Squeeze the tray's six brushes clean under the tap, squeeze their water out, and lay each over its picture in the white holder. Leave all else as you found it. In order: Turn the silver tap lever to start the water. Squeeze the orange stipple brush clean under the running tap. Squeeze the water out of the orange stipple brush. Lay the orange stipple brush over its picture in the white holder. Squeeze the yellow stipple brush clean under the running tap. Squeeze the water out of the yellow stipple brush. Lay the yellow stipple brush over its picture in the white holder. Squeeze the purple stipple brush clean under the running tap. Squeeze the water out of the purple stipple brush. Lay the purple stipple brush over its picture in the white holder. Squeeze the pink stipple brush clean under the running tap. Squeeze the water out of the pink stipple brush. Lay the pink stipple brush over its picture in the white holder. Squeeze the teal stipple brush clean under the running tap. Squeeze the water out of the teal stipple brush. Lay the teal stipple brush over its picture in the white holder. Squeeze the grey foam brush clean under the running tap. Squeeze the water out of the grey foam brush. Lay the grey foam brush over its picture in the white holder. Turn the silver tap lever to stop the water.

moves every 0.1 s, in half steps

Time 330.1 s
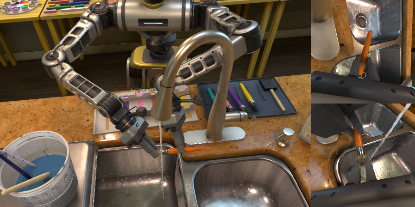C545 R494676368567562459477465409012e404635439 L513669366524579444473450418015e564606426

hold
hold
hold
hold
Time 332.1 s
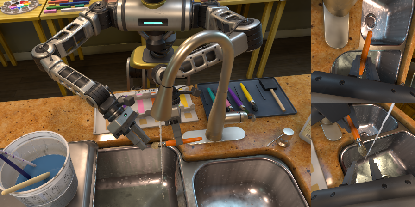C545 R485669373567562459476465409030e395631444 L511663372521587455501454411015e565604426

L475468572521436539500e507488505
L471482581521432536500
L469490585520430532500
L468496589520430528500
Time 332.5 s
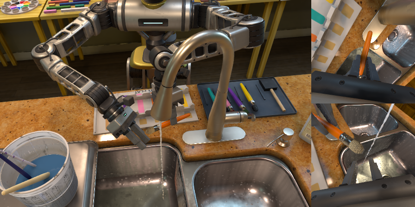C545 R485669373567562459477465409030e394631444 L505658389512597477554474420015e566602427

L468498591517428524500
L468498591517424520500e500494502
L468500589516424516500
L467506587516424512500
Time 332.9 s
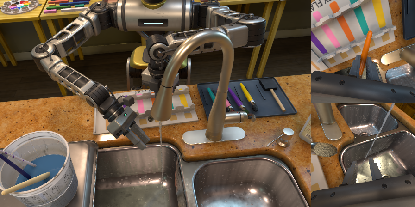C545 R485669373567562459477465409030e395631444 L498657408505600494591493459015e566602427

L469518583513424510500
L474526574511430507500
L479524557509446505500e490502497
L487518536506464503500e494498499
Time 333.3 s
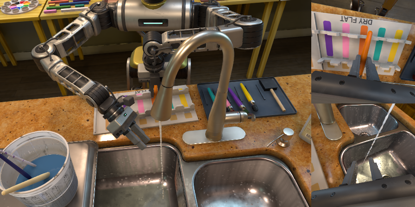C545 R485669373567562459477465409030e395631444 L492662424500600503600500507015e564603426

L494510517504482501500
hold
hold
hold
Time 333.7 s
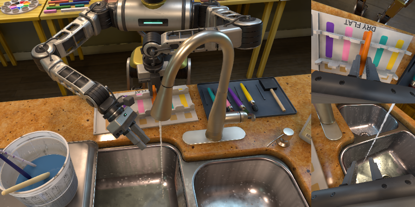C545 R485669373567562459477465409030e395631444 L491663426499600505599500515015e564602426

L500516500498500500500
L500530500
L498532500
L498526500500500500512
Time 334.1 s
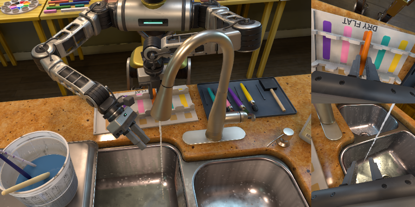C545 R485669373567562459477465409030e395631444 L491668426499600504599500515015e564605426

L500514500
hold
hold
hold
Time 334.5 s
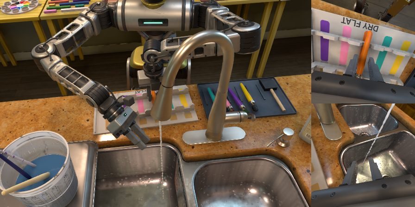C545 R485669373567562459477465409030e395631444 L491670426499600504599500515027e563606425

hold
L504468499
L514438500
L557442502
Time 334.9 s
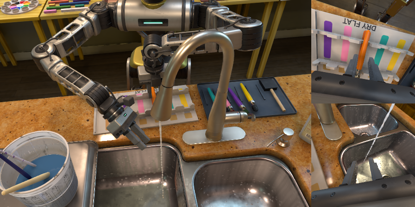C545 R485669373567562459477465409030e395631444 L492663426499600504599501515027e565603427

L604466508498500498500
L631488511498502498500e622500554
R502500500 L635498512e626508570
L635504512500502500500
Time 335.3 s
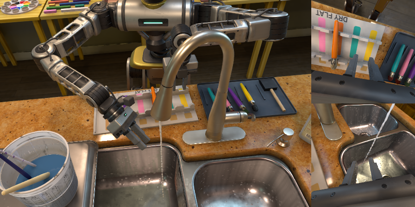C545 R485669373567562459477465409030e395631444 L517659428499600503599500514027e589603438

L635504512498502498500
L635504512498502498500
L635504512
L637506512498502498500
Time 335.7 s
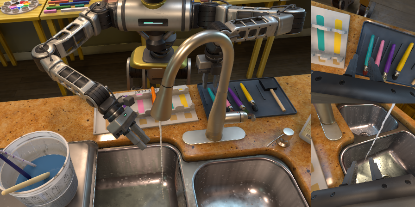C545 R485669373567562459477465409030e395631444 L546659431499600501599501513027e612611461

L637506512
L631512511
L620522510500502498500
L594530507
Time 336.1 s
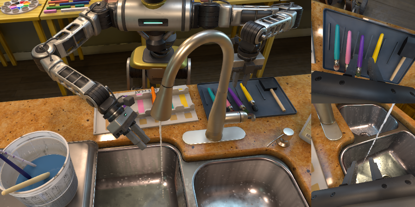C545 R485669373567562459477465409030e395631444 L574662434499600500599501512027e621621486

L563534506500500498500
L530522500
L510508499
hold
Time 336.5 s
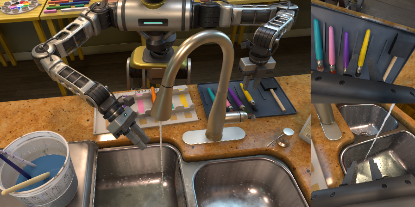C545 R485669373567562459477465409030e395631444 L582667434500600500599500512027e622623494

hold
hold
hold
hold
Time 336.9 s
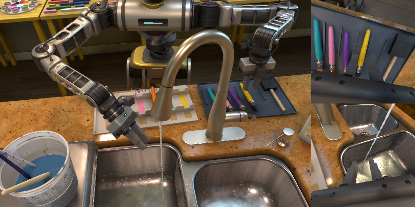C545 R485669373567562459477465409030e395631444 L582667434500600500599500512027e622623494

hold
hold
L498520500
L498540502500498500500
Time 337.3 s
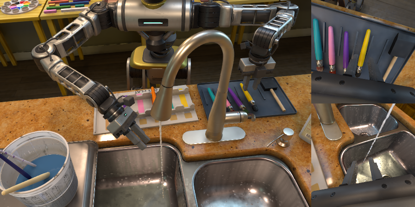C545 R485669373567562459477465409030e395631444 L582668434500600500599500512027e622623494

L500542502
L500532502
L500518500
L500508500
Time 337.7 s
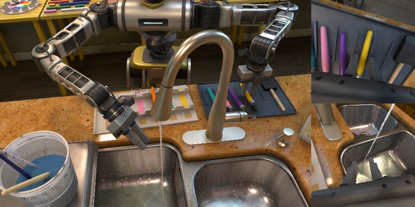C545 R485669373567562459477465409030e395631444 L582675435500600500599500513027e622623495

hold
hold
L500500500500500500473
hold
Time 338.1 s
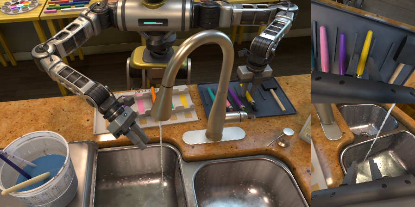C545 R485669373567562459477465409030e395631444 L582676435500600500599500513016e622623495

hold
hold
hold
hold
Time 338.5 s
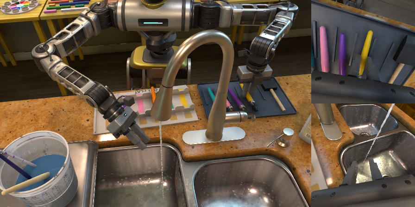C545 R485669373567562459477465409030e395631444 L582676435500600500599500513015e622623495

L500468500
L492438497500506500500
L458430488496528497500
L418440477491552493500
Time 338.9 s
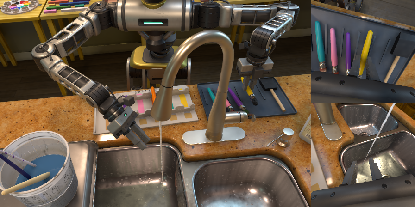C545 R485669373567562459477465409030e395631444 L578665434501600498600499504015e622622490

Re498500500 L393456470488566489500e479458392
L384470465488572485500e466448380
L384476465485574482500e449442378
L384480465483574480500
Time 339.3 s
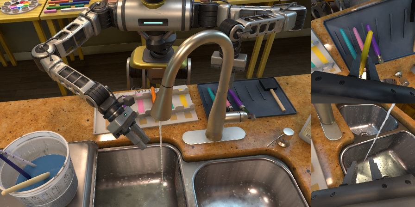C545 R485669373567562459477465409030e395631444 L554658426508599487588487454015e614611465

L386478463481572476500
L388478461478570475500
L393480456478568471500e395454411
L402484447478566469500e396458429
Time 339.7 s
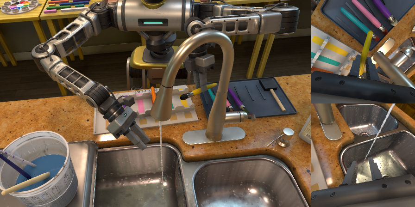C545 R485669373567562459477465409030e395631444 L530653418516593466549463421015e594601442

L422492428477564463500
L442502413474560457500
L458510401473554451500
L467512393473550447500e428492473
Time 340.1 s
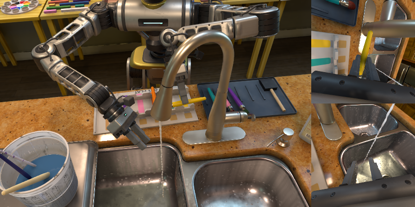C545 R485669373567562459477465409030e395631444 L516653400523579443496442419015e575597432

L471512391472544443500e426492478
L473512393470540442500e425498480
L475522392472536445500e431512481
R502502500 L482534397475532453500e443522483
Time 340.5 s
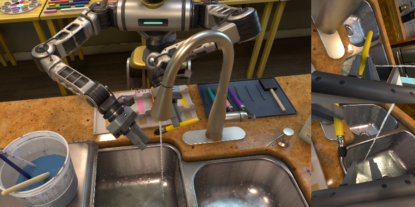C545 R485669373567562459477465409030e395631444 L510656377530553421448440440015e559597427

R514512496509498495500 L496542424486520472500
R527526490521498489500 L506540453
R538538485530498484500 L509526479
R542542484534498481500 L505512493500500500500
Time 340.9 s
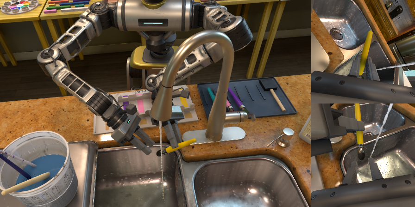C545 R490674371571562468476479405030e401636441 L510664366529545415435444448015e554602425

R537534489530498484500
R527524492521498489470 L502500500
R514512496511498494500
hold
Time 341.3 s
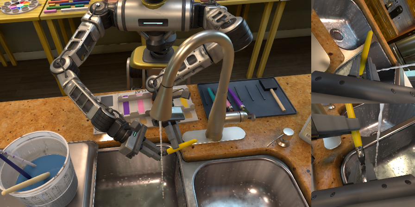C545 R496680369577560480477497403012e410641438 L510664366530544415435444448015e554602425

hold
hold
R502500500
hold
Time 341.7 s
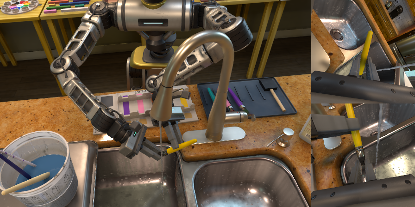C545 R496680369577560480477497403012e410641438 L510664366530544415435444448015e554602425

hold
hold
hold
hold
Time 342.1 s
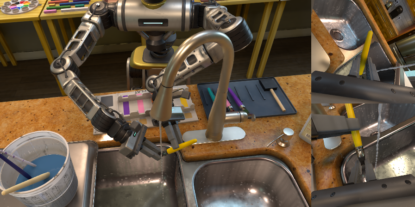C545 R496680369577560480477497403012e410641438 L510664366530544415435444448015e554602425

hold
R503518477 L501516478
R506532455 L504532455
R509540448 L507538449
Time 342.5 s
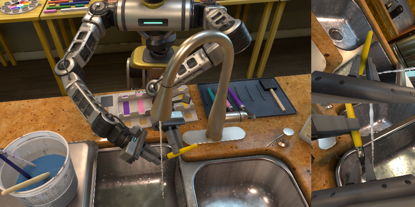C545 R496683364577560480477498403012e416643436 L511667361530544415435444448015e554605424

R509532458500502500512 L507530459
R505518477 L503516477
L501504492
hold
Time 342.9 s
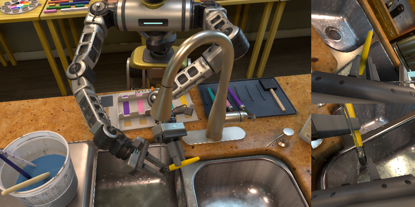C545 R497687359577560480476498403024e425645435 L511672355529544415435444448015e553609423

R500500498500500500476
hold
hold
hold
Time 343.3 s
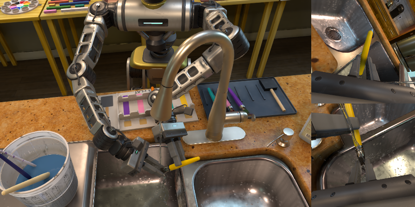C545 R497687358577560480476498403012e425644434 L512671355529544415435444448015e553609423

R500498500498500500512
hold
hold
R500502500
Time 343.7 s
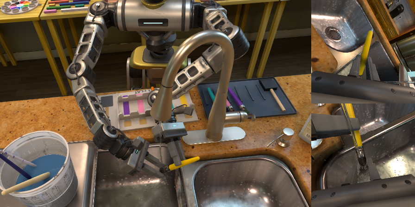C545 R497687358577560479476497403024e425644435 L511671355529544415435444448015e553609423

R500502500500500500476
hold
hold
hold
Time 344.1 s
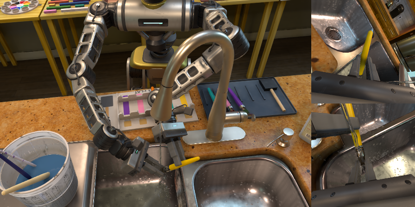C545 R497687358577560479476497403012e425645435 L512671355529544415435444448015e553609423

R500498500500500500512
hold
hold
hold
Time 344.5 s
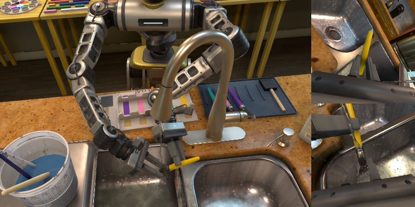C545 R497687358577560479476497403024e425644435 L511671355529544415435444448015e553609423

R500500500500500500476
hold
hold
hold
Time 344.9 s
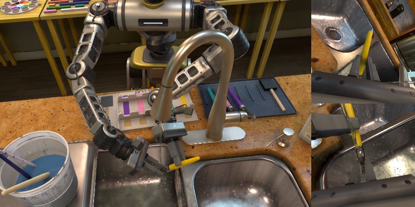C545 R497687358577560479476497403012e425644435 L512671355529544415435444448015e553609423

R500500502500500500512
hold
hold
hold
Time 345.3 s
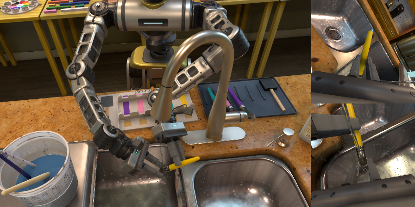C545 R497687359577560479476497403024e424645435 L512671355529544415435444448015e553609423

R500500498500500500476
hold
hold
hold
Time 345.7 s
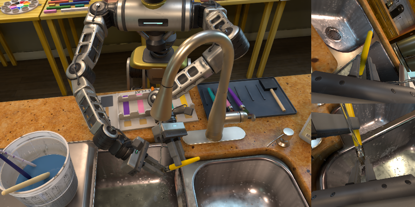C545 R497687358577560479476497403012e425645435 L512671355529544415435444448015e553609423

R502500500500500500512
hold
hold
hold
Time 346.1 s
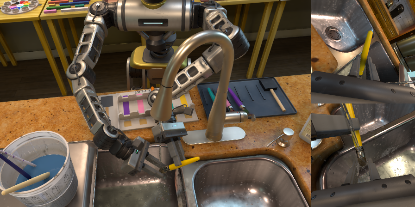C545 R498687358577560479476497403024e425644434 L511672355529544415435444448015e553609423

R498500500500500500476
hold
hold
hold
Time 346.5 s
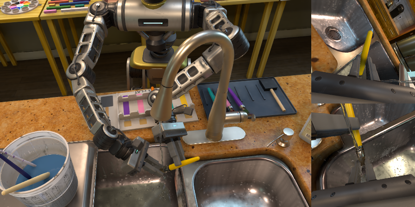C545 R497687358577560479476497403012e425645435 L511671355529544415435444448015e553609423

R500500500500500500512
hold
hold
hold
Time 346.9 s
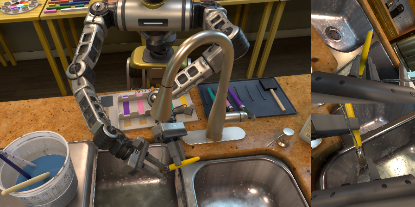C545 R497687358577560479476497403024e425644435 L512672355529544415435444448015e553609423

R500500500500500500476
hold
hold
hold
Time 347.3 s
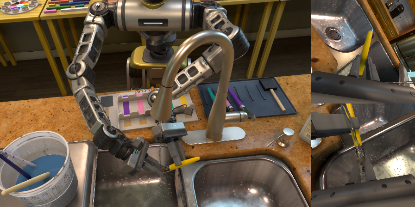C545 R497687358577560479476497403012e425644435 L512671355529544415435444448015e553609423

R502498502500500500512
hold
hold
hold
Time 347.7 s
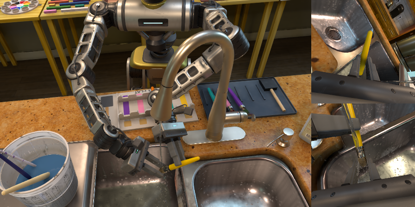C545 R498687359577560479476497403024e424644435 L512671355529544415435444448015e553609423

R498502498502500500476
hold
R500500500500500500500
hold
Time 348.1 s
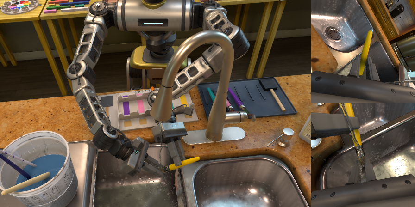C545 R497687358577560480476498403012e425644434 L512671355529544415435444448015e553609423

R502498500500500500512
hold
hold
hold
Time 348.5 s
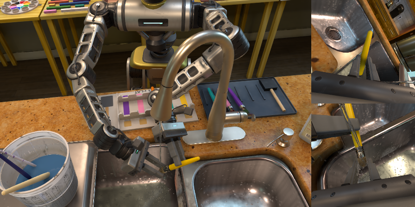C545 R498687358577560480476498403024e425644434 L512672355529544415435444448015e553609423

R498502500500500500476
hold
hold
hold
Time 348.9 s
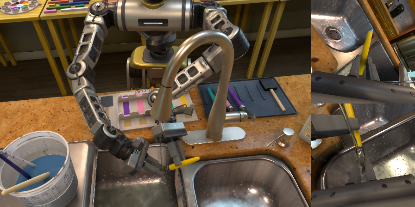C545 R497687358577560480476498403012e425644434 L511672355529544415435444448015e553609423

R500500500500500500512
hold
hold
hold
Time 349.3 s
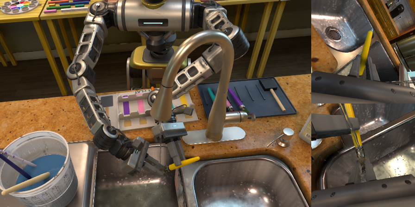C545 R497687358577560480476498403012e425644434 L511672355529544415435444448015e553609423

hold
hold
hold
hold
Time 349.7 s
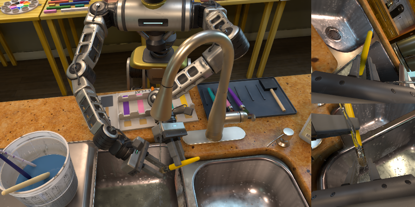C545 R497687358577560480476498403024e425644434 L512671355529544415435444448015e553609423

R500500500500500500476
hold
hold
hold
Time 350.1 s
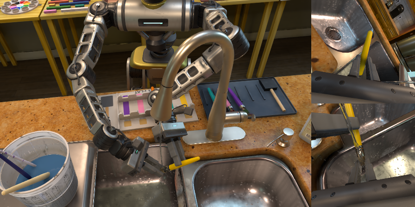C545 R497687358577560480476498403012e425644434 L512671355529544415435444448015e553609423

R502498500500500500512
hold
R500500500
R498502500500500500476
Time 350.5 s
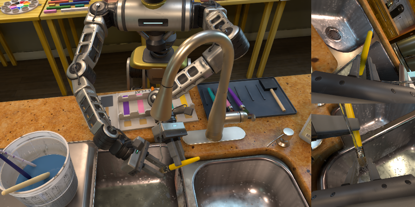C545 R498687358577560480476498403024e425644434 L512671355529544415435444448015e553609423

hold
R500500500
hold
R502498500500500500512
